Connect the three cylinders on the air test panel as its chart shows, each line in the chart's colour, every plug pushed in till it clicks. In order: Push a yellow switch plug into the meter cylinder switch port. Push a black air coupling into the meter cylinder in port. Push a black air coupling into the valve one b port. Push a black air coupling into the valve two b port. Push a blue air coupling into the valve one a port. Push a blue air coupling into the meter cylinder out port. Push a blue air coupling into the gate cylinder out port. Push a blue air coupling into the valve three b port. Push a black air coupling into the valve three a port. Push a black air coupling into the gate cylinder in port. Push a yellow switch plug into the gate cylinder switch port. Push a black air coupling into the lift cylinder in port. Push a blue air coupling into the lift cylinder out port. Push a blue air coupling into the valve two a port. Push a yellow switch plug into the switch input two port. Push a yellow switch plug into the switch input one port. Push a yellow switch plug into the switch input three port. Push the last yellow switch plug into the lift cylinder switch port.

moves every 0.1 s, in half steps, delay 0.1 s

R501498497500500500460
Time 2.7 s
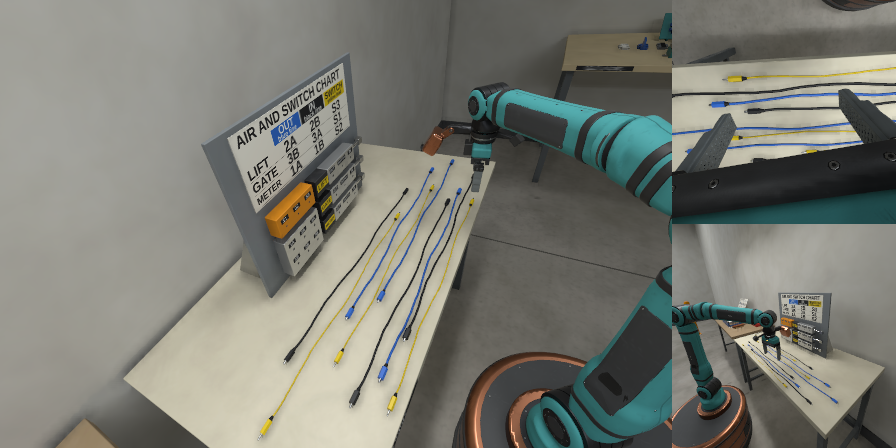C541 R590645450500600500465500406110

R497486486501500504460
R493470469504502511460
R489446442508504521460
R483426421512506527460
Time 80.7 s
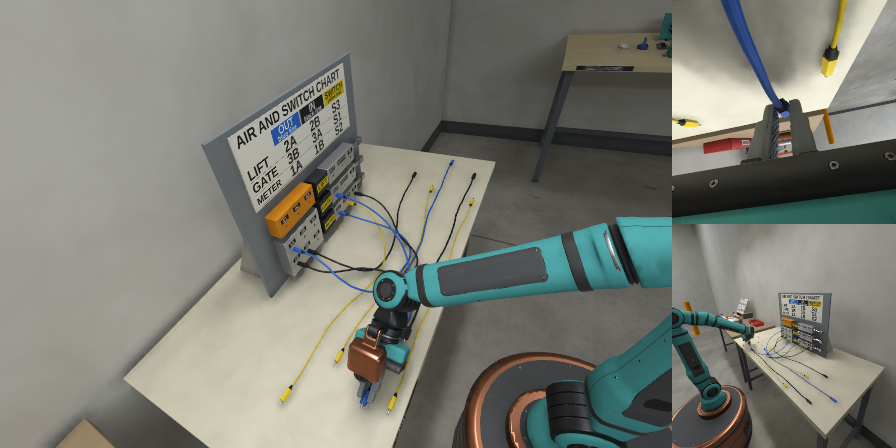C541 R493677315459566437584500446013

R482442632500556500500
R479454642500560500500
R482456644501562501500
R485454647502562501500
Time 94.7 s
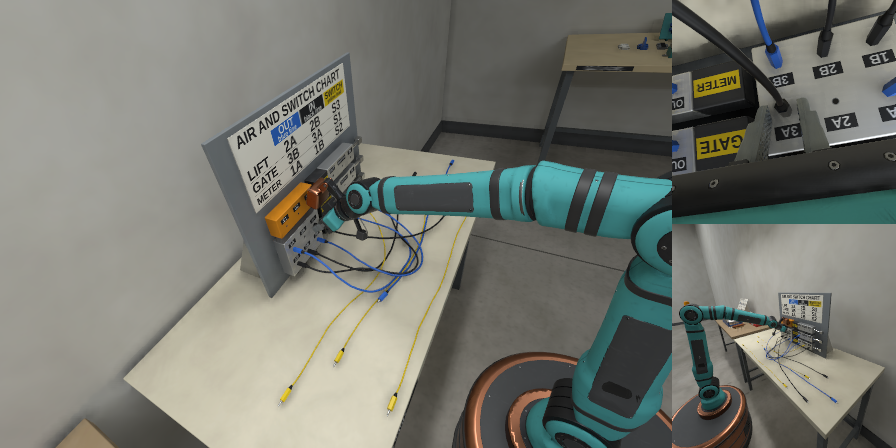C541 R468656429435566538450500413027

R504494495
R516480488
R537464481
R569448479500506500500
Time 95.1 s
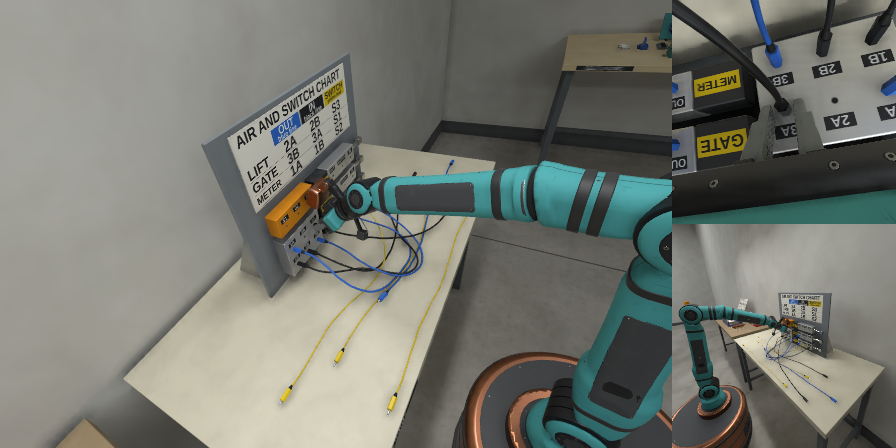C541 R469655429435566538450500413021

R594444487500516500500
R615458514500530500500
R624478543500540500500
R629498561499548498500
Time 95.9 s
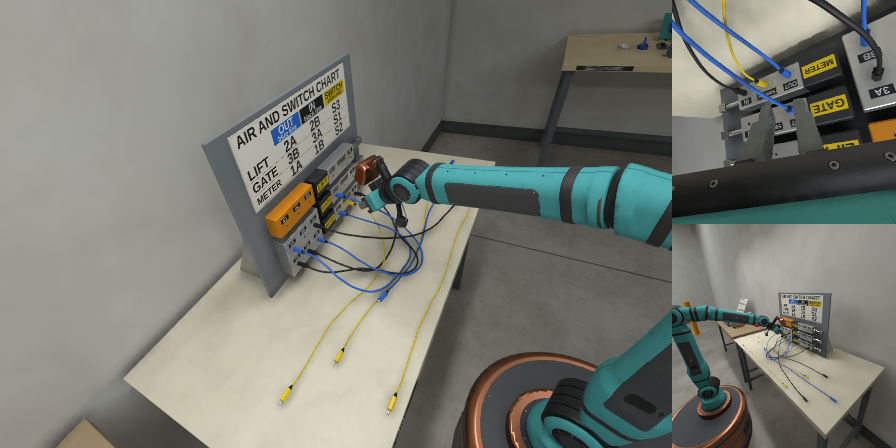C541 R507647439454566560420499440021

R632514569501556498500
R631514570501554498500
R632516569501554498500
R631518569501554498500
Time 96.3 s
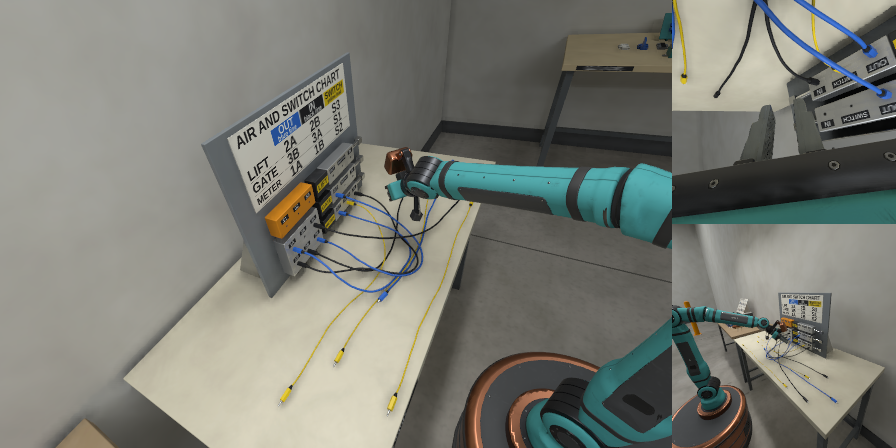C541 R531649452477566572405499470021

R633518567502554498500
R632518565502554498500
R631520563500554498500
R630518564500554498500
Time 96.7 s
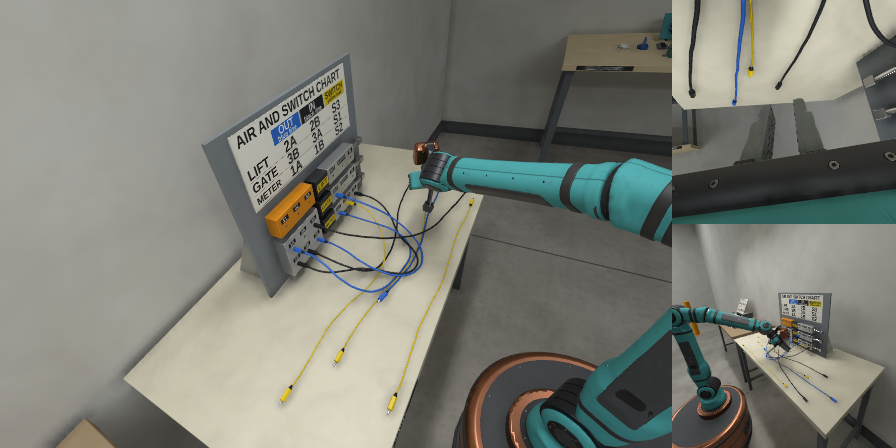C541 R555653465502566575400499503021

R630518564500554498500
R628518560502554498500
R622518556501552498500
R602514547501544497500
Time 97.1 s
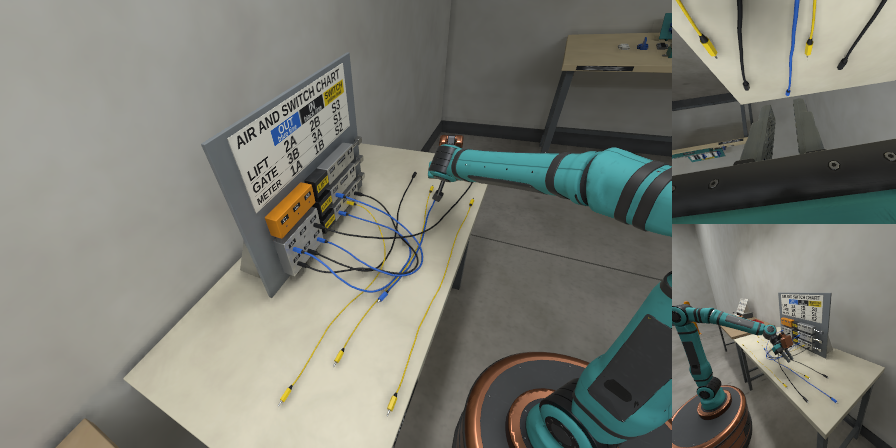C541 R579657477527566570407499536021

R579510535499534498500
R548504519
R521500508502508499500
hold
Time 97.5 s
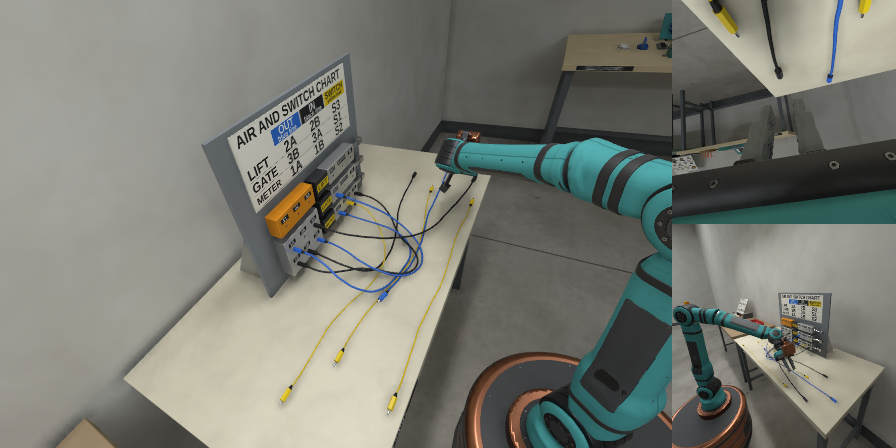C541 R595660484542566562417500556021

hold
hold
R514510517500502500500
R530524537
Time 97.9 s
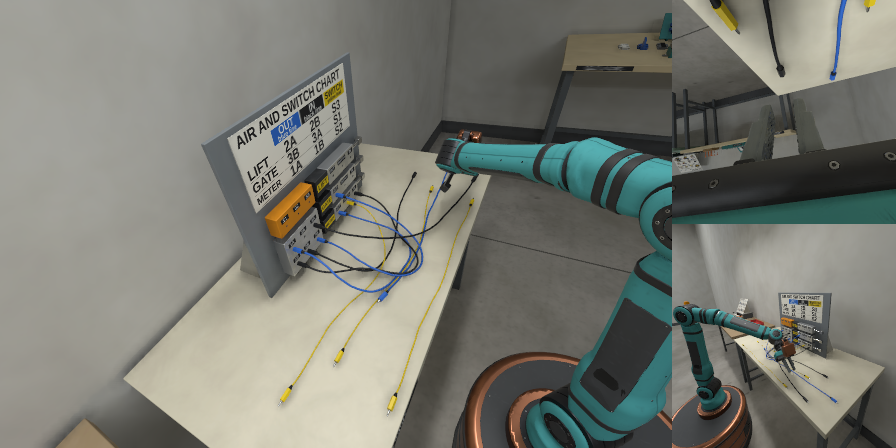C541 R595660484543566562418500557021

R551544564499504498500
R563556580
R567562585500504500500
R562562576
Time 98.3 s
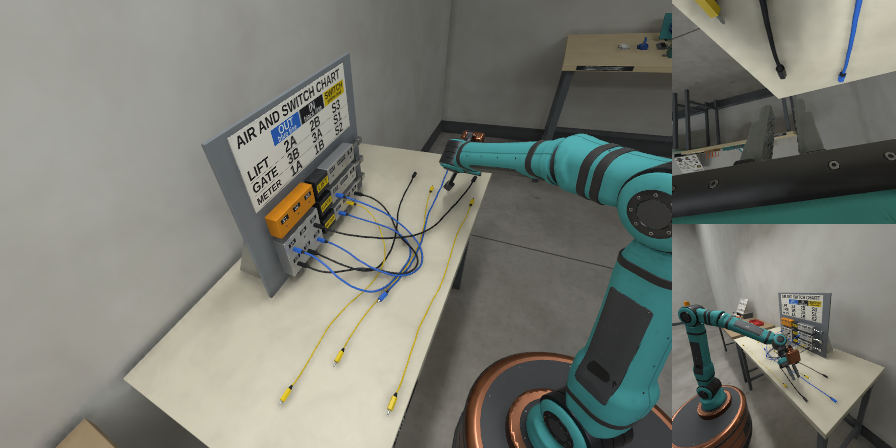C541 R603667495544566561419501558021

R545558556
R529552536
R516542518
R508530507
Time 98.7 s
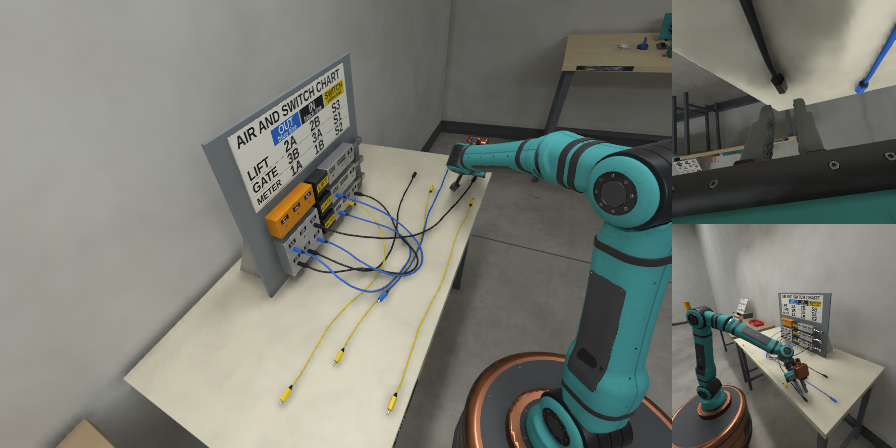C541 R612679507545566560419500559021

R504526502
R503522500
hold
R502504499
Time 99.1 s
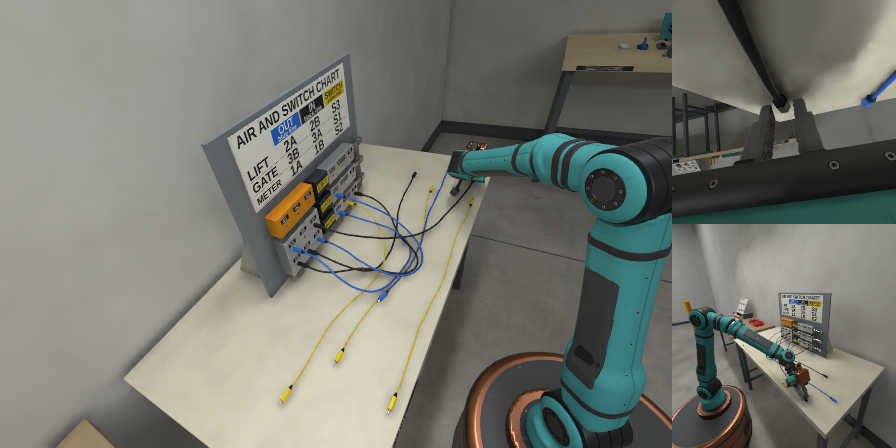C541 R613685508545566561419500559021

hold
R500498497500500500478
hold
hold
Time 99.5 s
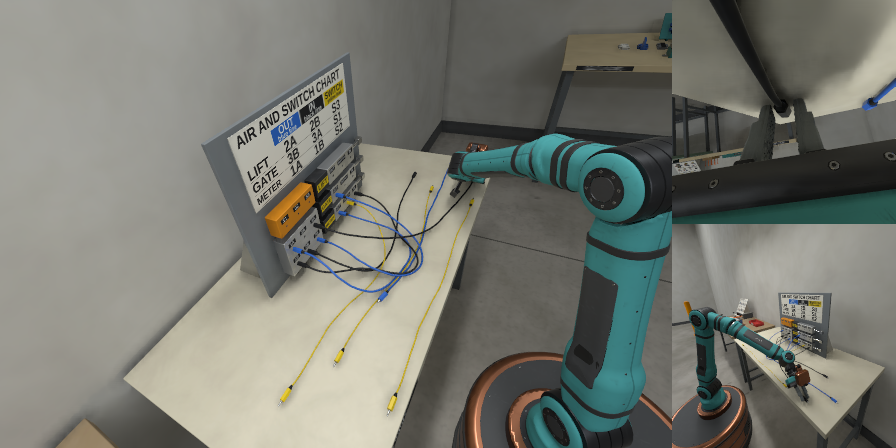C541 R613685508545566561419500559016

hold
R502494499
R499472498
R491446494500494500500
R461424487500480500500
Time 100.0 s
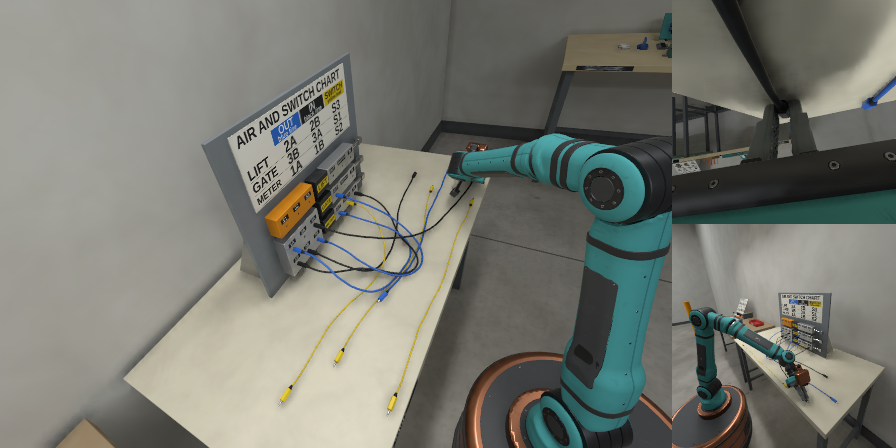C541 R613684508545566561419500559013

R430420478500466500500
R400432473501452502500
R384450468501442502500
R374462465501438502500
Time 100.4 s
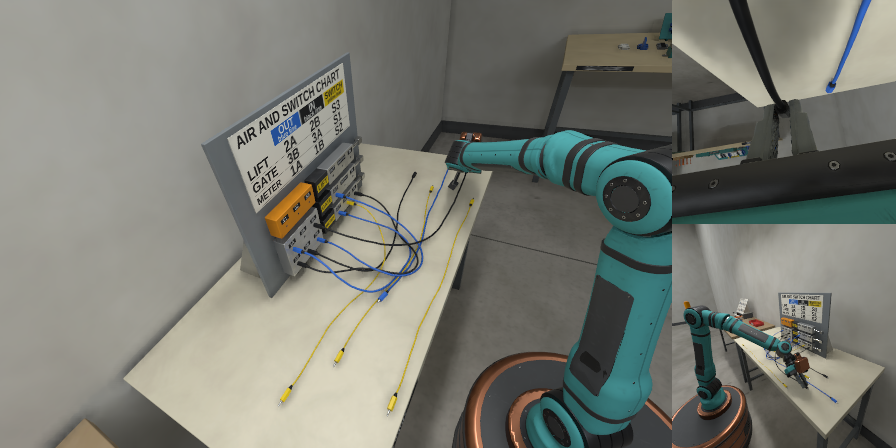C541 R602671505533566568410501543013

R371468462501436502500
R375468464500438502500
R381468463500440502500
R388470464500444502500
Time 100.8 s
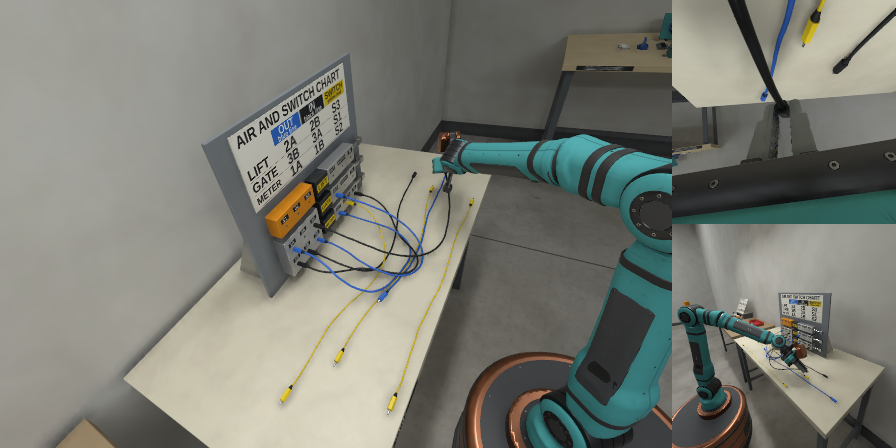C541 R578665499505566575400501505013

R391472464500446502500
R396472464500448502500
R397474464500448502500
R396472463499448502500
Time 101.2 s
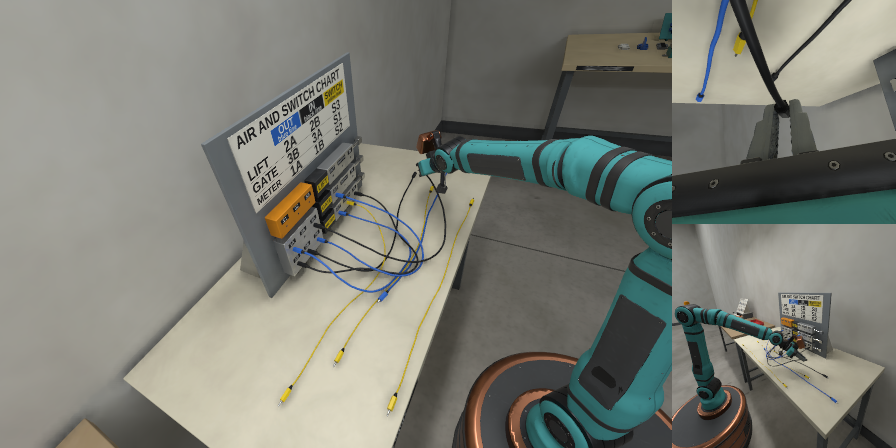C541 R558660493479566572404501471013

R391470460499444502500
R381468456499440502500
R373468454501436503500
R372468455500436503500
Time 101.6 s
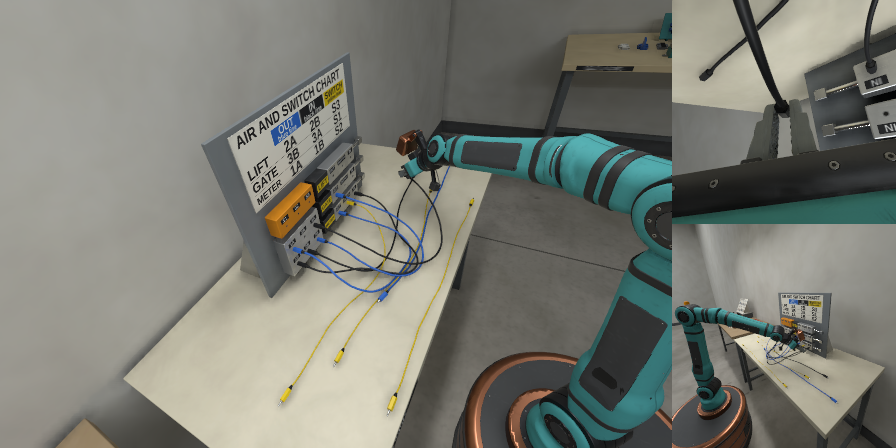C541 R538655486456566561420501441013

R377476469500446503500
R382486488499458501500
R398498507498474501500
R420504520499486503500
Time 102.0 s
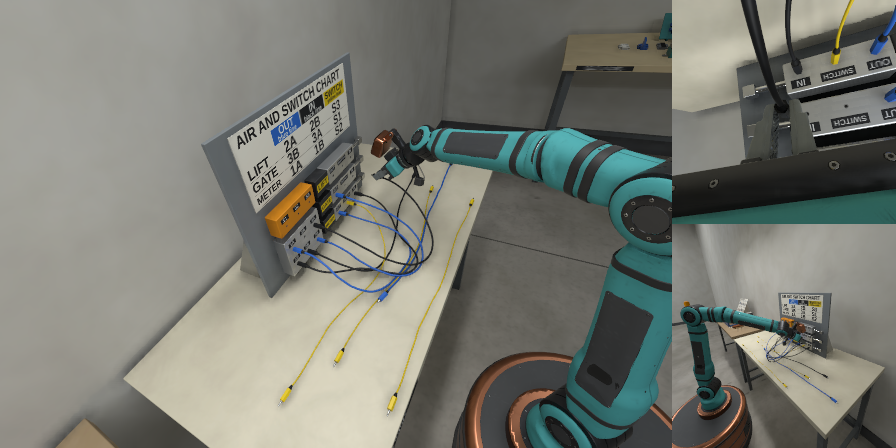C541 R515651480438566542444501417013

R451504516499494503500
R479502508
hold
hold
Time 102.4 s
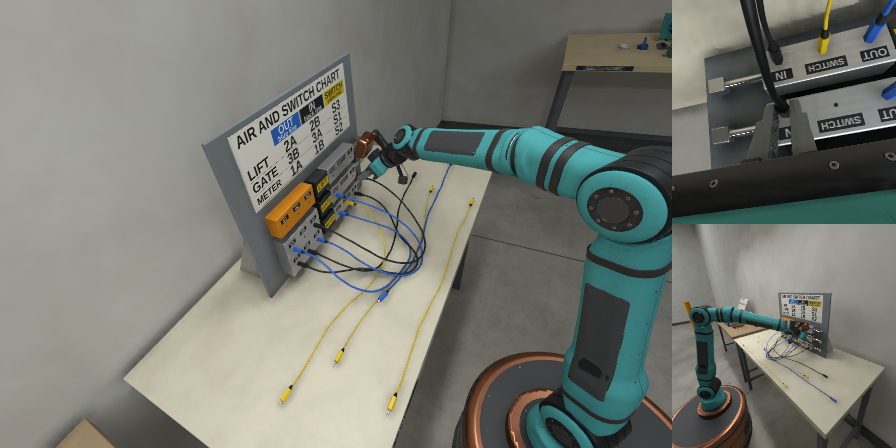C541 R504652483435566538450500413013

hold
hold
R498498501
R495498503
R491498505
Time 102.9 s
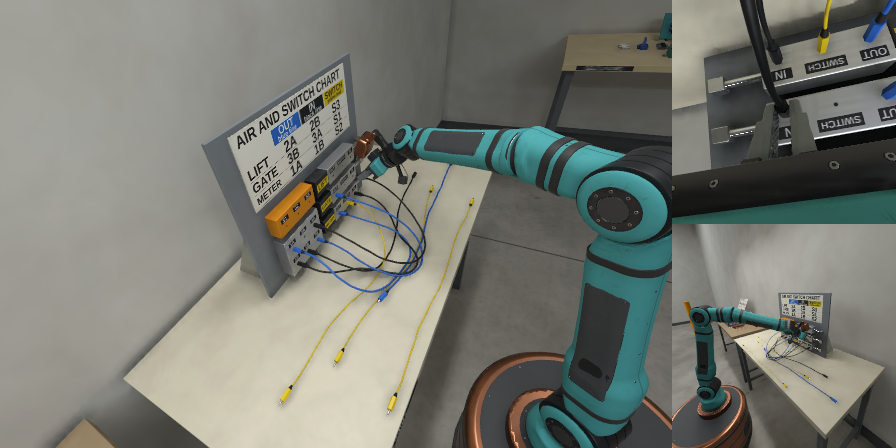C541 R504652483435566538450500413013

R491498505
R490498503
R490496503
R490496503
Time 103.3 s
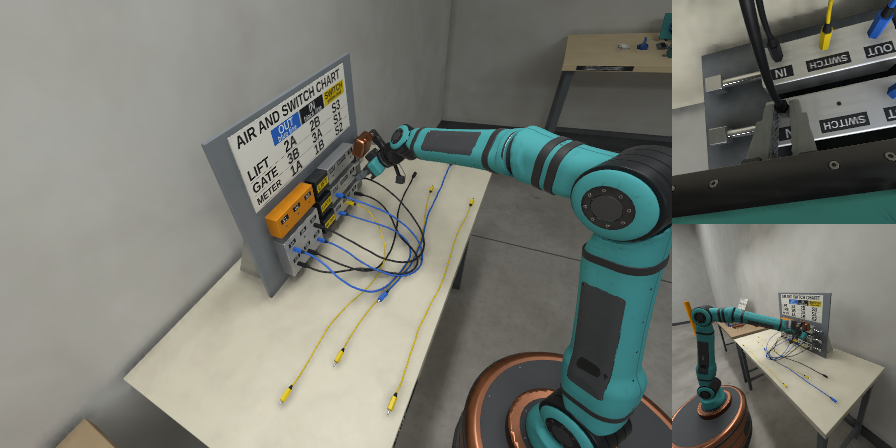C541 R502652485435566538450500414013

R490496506
R488496507
R486496508
R488496507
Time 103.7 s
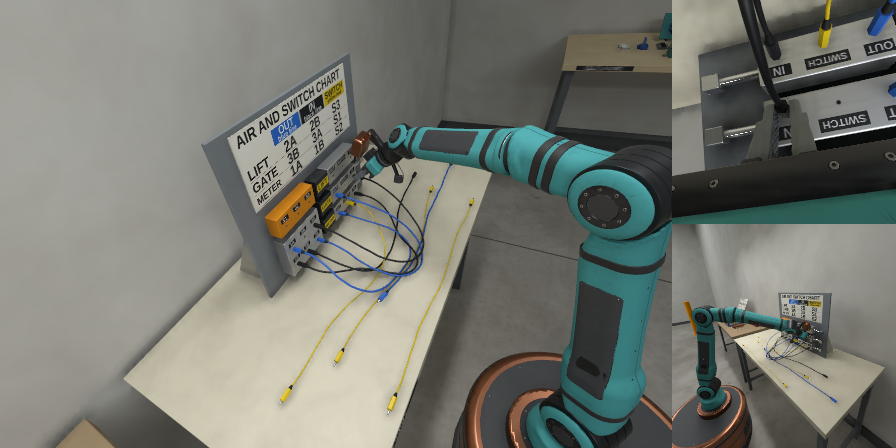C541 R501652485435566537450500413013

hold
hold
R497496502
R500498500504500502515
R502498499504500502509
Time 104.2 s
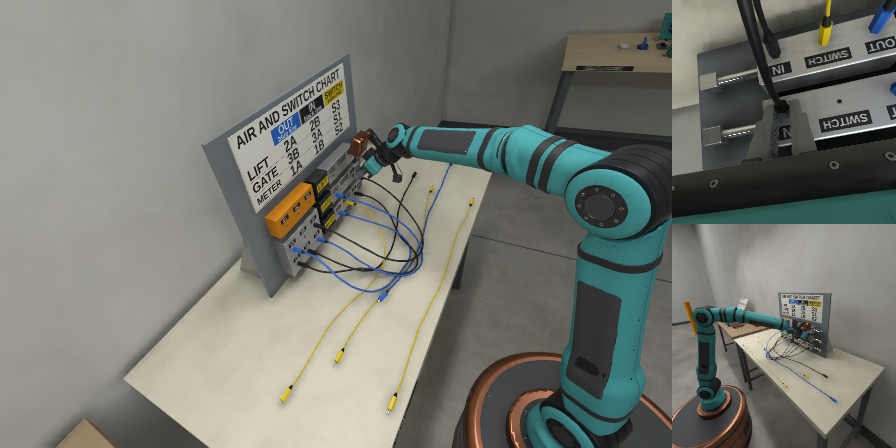C541 R500652485435567537450500413013

hold
hold
R504492495
R518478487
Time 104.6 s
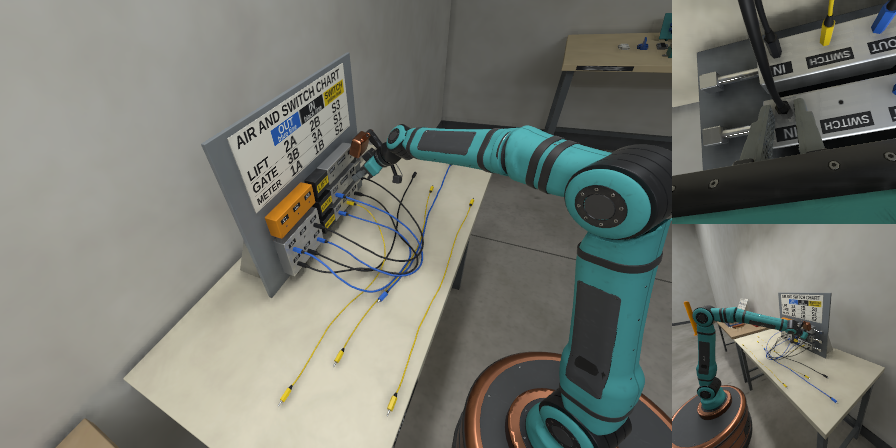C541 R500653486435566538450500413022

R538462478500502500500
R568450466500510500500
R593452460500520500500
R611476464500536500500
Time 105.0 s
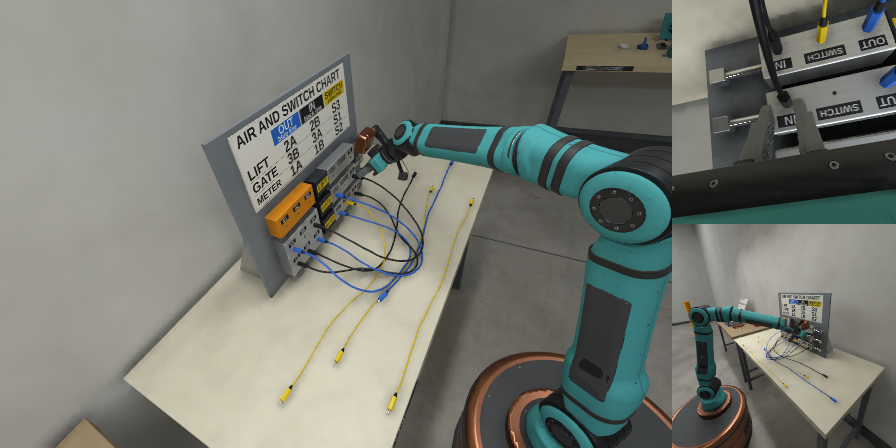C541 R506647483435566539448500414022

R616504472500550500500
R615528480499558498500
R610536483500560500500
R603534484501558499500
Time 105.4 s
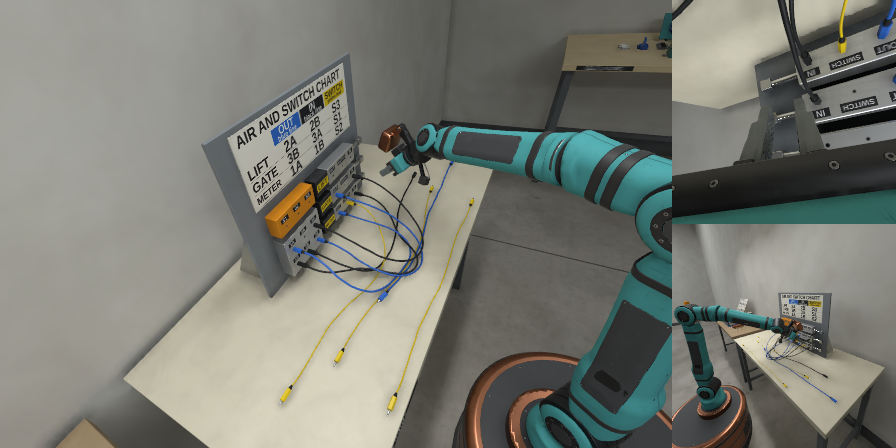C541 R527647477448566555427500432022

R595532485501552498500
R590528486501550498500
R589530486501550498500
R590530484501550498500
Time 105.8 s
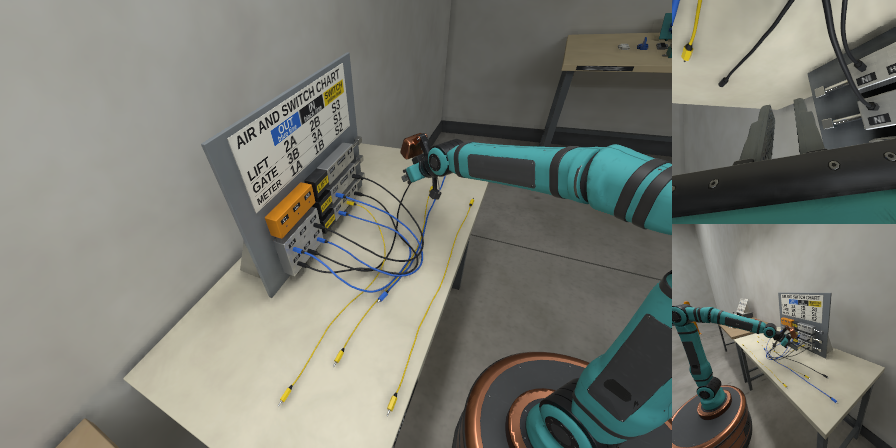C541 R545653475470566569408500460022

R595532482501552498500
R606534480500558498500
R614536477500562498500
R616538475500564498500
